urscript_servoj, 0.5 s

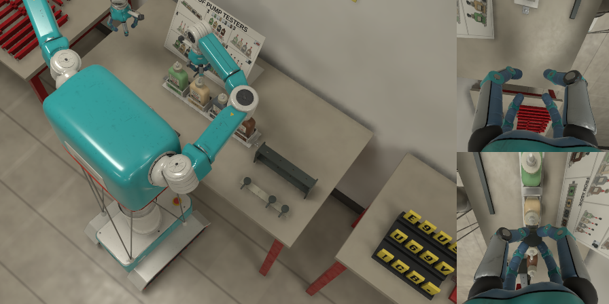R joints 92 16 -64 78 89 -98 119, 436 36 248, 0 1 -100, 77 -64 0, 22, tips 0 -17 123, 18 0 122, 0 19 124, -19 0 123. L joints 85 94 -73 125 -73 88 -70, 352 362 277, -1 1 -100, -49 -87 0, 50, tips 0 31 123, 31 0 123, 0 -32 123, -32 0 123. Torso joints 475. Base. Camera -311 -728 1796, 33 26 -91, 69 -72 4
servoj([1.6044, 0.2878, -1.1241, 1.3691, 1.5517, -1.7074, 2.0798]) # right
rq_move(210) # right
set_thumb([0.000, -0.017, 0.123]) # right
set_index([0.018, 0.000, 0.122]) # right
set_middle([0.000, 0.019, 0.124]) # right
set_ring([-0.019, 0.000, 0.123]) # right
servoj([1.4908, 1.6390, -1.2761, 2.1780, -1.2717, 1.5332, -1.2210]) # left
rq_move(154) # left
set_thumb([0.000, 0.031, 0.123]) # left
set_index([0.031, 0.000, 0.123]) # left
set_middle([0.000, -0.032, 0.123]) # left
set_ring([-0.032, 0.000, 0.123]) # left
set_torso([0.475])
set_base([0.000, 0.000, 0.0000])

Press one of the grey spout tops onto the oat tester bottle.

servoj([1.5559, 0.2784, -1.1537, 1.3877, 1.5115, -1.6703, 2.0882]) # right
rq_move(240) # right
set_thumb([0.000, -0.003, 0.117]) # right
set_index([0.001, 0.000, 0.114]) # right
set_middle([-0.001, 0.000, 0.114]) # right
set_ring([0.000, 0.000, 0.113]) # right
set_thumb([0.000, 0.032, 0.123]) # left
set_middle([0.000, -0.031, 0.123]) # left
set_base([0.000, 0.000, -0.0005])
